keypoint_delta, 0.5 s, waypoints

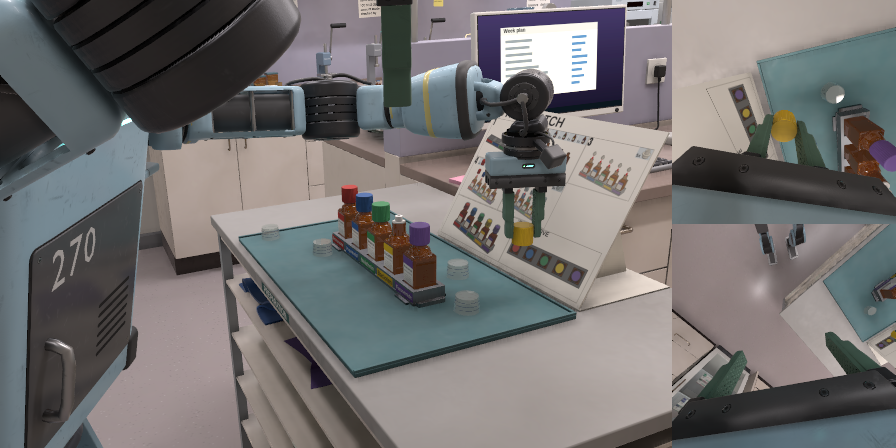R 49 57 554, 0 100 0, 9 0 100, 110. L 276 332 949, 1 100 0, -100 1 5, 31. Base. Camera 457, -2 31 95, 100 5 0

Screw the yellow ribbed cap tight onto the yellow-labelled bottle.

R500500500 L480448510525500465473501533 B500500500
